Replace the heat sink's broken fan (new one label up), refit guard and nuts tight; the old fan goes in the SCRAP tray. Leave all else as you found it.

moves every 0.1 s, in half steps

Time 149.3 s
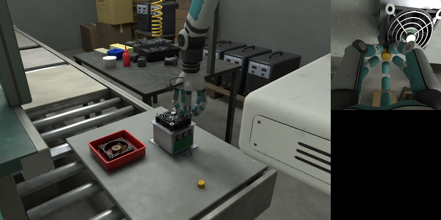C526 R524603459500600500508500600029t500477646i522493647m513518646r487518646l478493646e549458404

R502498499500394500500
R502498499500394500500
R502498499500396500500
R502498499500396500500
R501498497500394500500
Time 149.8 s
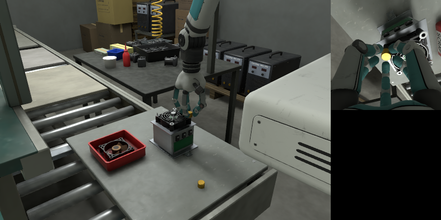C526 R524603459500600500421500561029t500477646i522493647m513518646r487518646l478493647e550458404

R501498497500394500500
R502498499500396500500
R502498499500396500500
R501498497500394500500
R501498497500394500500
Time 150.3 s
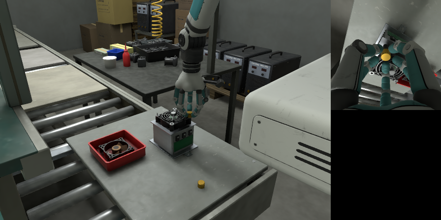C526 R524603459500600500406500467029t500477646i522493647m513518646r487518646l478493647e550458404

R500498500500396500500
R500498500500396500500
R502498499500394500500
R502498499500394500500
R502498499500396500500
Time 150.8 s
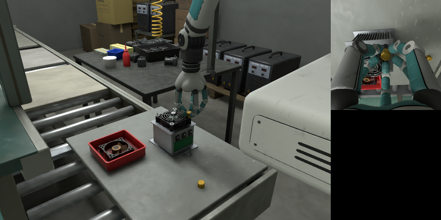C526 R524603459500600499467500406029t500477646i522493647m513518646r487518646l478493647e549458404

R501498497500398500500
R501498497501426502500
R502498499501468502500
R502498499
hold
hold
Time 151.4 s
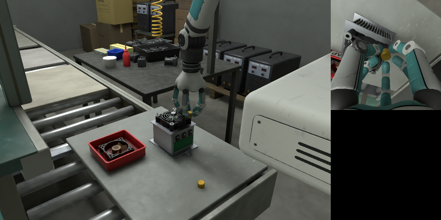C526 R524603459500600500519500402029t500477646i522493647m513518646r487518646l478493647e550458404

hold
hold
R501500497
hold
R502500499
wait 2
R501500497500502500500t500502500i497501499m499498500r501499500l502500500
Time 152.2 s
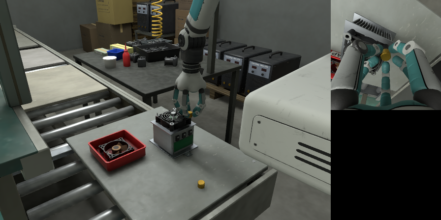C526 R524603459500600500519500402029t500477646i522493647m513518646r487518646l478493647e550458405

Rt500504500i494502499m498496500r503497500l505501500
R502500499500504500500i495502500
R502498499500508500500t500504500i496502500m497496500r503496500l505501500
R502498499500514500500t500504500i496502500m497496500r503496500l505502500
R501498497500524500500t500504500i495502500r503496500l505502500
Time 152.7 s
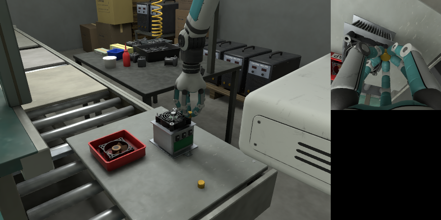C526 R524604459500600500512500401019t500483646i516495647m510514647r490514647l483494647e549459405

R501498497500548500500t500499500i499500499m500499500r500499500l502501499
R501500497500572500500t500503498i494502496m497496497r503495497l506501496
R502500499500590500500t500506496i490504493m494493494r505491494l510502493
R502498499500598500500t500509495i487505492m492491493r506489492l513503492
R502498499500602500500i488505493r506490493l512503493
